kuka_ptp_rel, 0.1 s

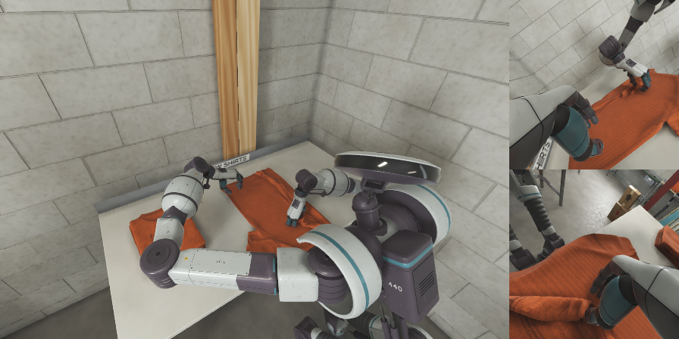R joints 75 42 -55 133 74 -94 -27, 465 -80 36, 9 -30 -95, -23 92 -31, 30, tips 22 33 153, 30 84 154, 6 83 154. L joints 108 54 -76 94 -51 66 115, 719 158 179, 0 -28 -96, 8 96 -28, 33, tips 21 -31 153, 30 -84 155, 6 -84 154. Torso joints 387. Base. Camera -85 572 1004, 66 -44 -61, -54 -84 2

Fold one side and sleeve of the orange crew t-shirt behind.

R: GRIP(29.9)
L: PTP_REL {A1 -0.13, A2 0.18, A3 0.04, A4 0.07, A5 0.02, A6 0.04, A7 -0.14}
L: GRIP(42.4)
